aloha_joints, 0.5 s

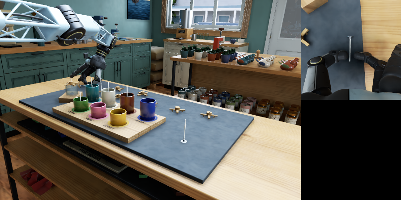R joints -12 90 51 23 147 -101 125, 807 367 21, -51 9 -85, 11 99 5, 15, tips 0 -20 158, 30 124 158, 0 18 160, -30 125 157. Torso joints 574. Camera -6 -642 365, 77 54 -32, 58 -81 3
[-0.215, 1.562, 0.894, 0.400, 2.566, -1.754, 2.188, 0.10, 0.000, -0.020, 0.158, 0.030, 0.124, 0.158, 0.000, 0.018, 0.160, -0.030, 0.125, 0.157, 0.574]

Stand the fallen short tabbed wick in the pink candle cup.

[-0.219, 1.566, 0.893, 0.393, 2.566, -1.756, 2.186, 0.09, 0.000, -0.019, 0.158, 0.030, 0.125, 0.157, 0.000, 0.016, 0.160, -0.030, 0.125, 0.156, 0.574]
